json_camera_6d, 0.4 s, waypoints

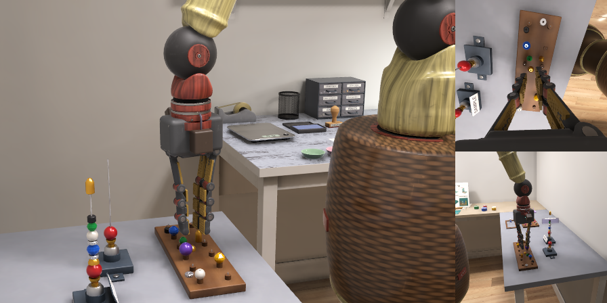R -58 115 1039, 0 96 26, 88 -12 45, 18. Camera 449, 1 -97 -26
{"arm": {"position": [-0.058, 0.115, 1.039], "rotation": [-0.470, -0.233, 0.851, 0.883, -0.122, 0.454], "gripper": 0.018}}

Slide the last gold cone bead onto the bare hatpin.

{"arm": {"position": [-0.058, 0.151, 1.048], "rotation": [-0.437, -0.239, 0.867, 0.899, -0.111, 0.423], "gripper": 0.018}}
